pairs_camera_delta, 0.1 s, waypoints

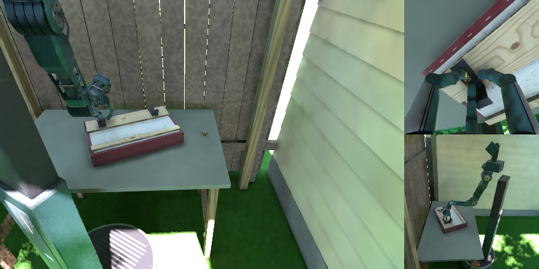R -537 -90 1274, -5 81 58, 75 41 -52, 27, tips 0 -23 153, 19 11 152, -19 11 152. Base. Camera 819, 5 -80 -59

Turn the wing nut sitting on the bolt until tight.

position x=+0 y=+2 z=-4 rotation rx=-0.1 ry=+16.9 rz=+12.4 grip=+1 thumb thumb_x=+0 thumb_y=+2 thumb_z=-1 index index_x=+0 index_y=+0 index_z=+0 middle middle_x=-1 middle_y=+1 middle_z=+0 | base forward=+0 left=+0 turn_left=+0.0
